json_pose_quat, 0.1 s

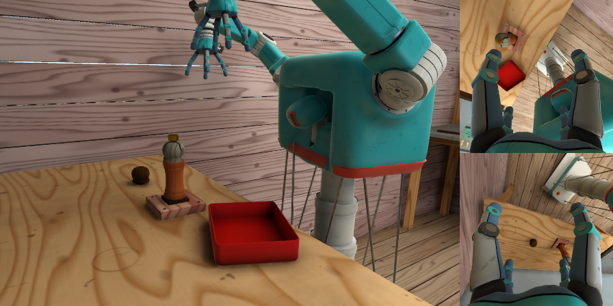R 311 -443 347, 4 19 -98, 14 97 19, 126, tips 0 -73 123, 72 0 123, 0 72 123, -72 0 123. L 349 -59 416, 0 0 -100, 0 -100 0, 126, tips 0 73 123, 73 0 123, 0 -73 123, -73 0 123. Camera 572 834 349, -26 -94 -24, -96 27 1
{"right": {"position": [0.311, -0.443, 0.347], "rotation": [0.013, 0.073, 0.993, 0.096], "gripper": 0.126, "thumb": [0.000, -0.073, 0.123], "index": [0.072, 0.000, 0.123], "middle": [0.000, 0.072, 0.123], "ring": [-0.072, 0.000, 0.123]}, "left": {"position": [0.349, -0.059, 0.416], "rotation": [0.000, 1.000, 0.000, 0.000], "gripper": 0.126, "thumb": [0.000, 0.073, 0.123], "index": [0.073, 0.000, 0.123], "middle": [0.000, -0.073, 0.123], "ring": [-0.073, 0.000, 0.123]}}

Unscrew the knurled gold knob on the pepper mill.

{"right": {"position": [0.327, -0.428, 0.335], "rotation": [0.004, 0.079, 0.990, 0.116]}}
